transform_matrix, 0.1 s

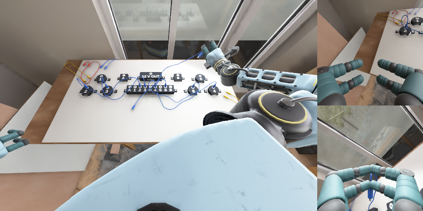R 434 -515 231, 93 -35 -12, -30 -50 -82, 0, tips 19 -5 106, 19 4 109, -19 6 109, -19 -5 109. L 460 394 183, 78 0 -62, -18 -95 -23, 26, tips 19 21 109, 19 -21 109, -19 -21 109, -19 21 109. Base. Head -30 61. Camera 107 -33 576, 41 -24 -88, -51 -86 0
right matrix: -0.224 -0.296 0.929 0.434 -0.794 -0.498 -0.350 -0.515 0.566 -0.815 -0.123 0.231; gripper: 0.000; thumb: 0.019 -0.005 0.106; index: 0.019 0.004 0.109; middle: -0.019 0.006 0.109; ring: -0.019 -0.005 0.109
left matrix: 0.594 -0.184 0.783 0.460 -0.298 -0.954 0.002 0.394 0.747 -0.235 -0.622 0.183; gripper: 0.026; thumb: 0.019 0.021 0.109; index: 0.019 -0.021 0.109; middle: -0.019 -0.021 0.109; ring: -0.019 0.021 0.109
base: 0.000 0.000 0.000
head: -0.530 1.073

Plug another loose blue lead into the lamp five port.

right matrix: -0.139 -0.407 0.903 0.418 -0.498 -0.759 -0.419 -0.522 0.856 -0.508 -0.097 0.208; thumb: 0.019 0.005 0.098; index: 0.019 -0.013 0.091; middle: -0.019 -0.011 0.091; ring: -0.019 0.013 0.090
left matrix: 0.595 -0.184 0.782 0.460 -0.298 -0.955 0.002 0.394 0.746 -0.234 -0.623 0.183; gripper: 0.025
base: 0.000 0.000 0.001
head: -0.529 1.073
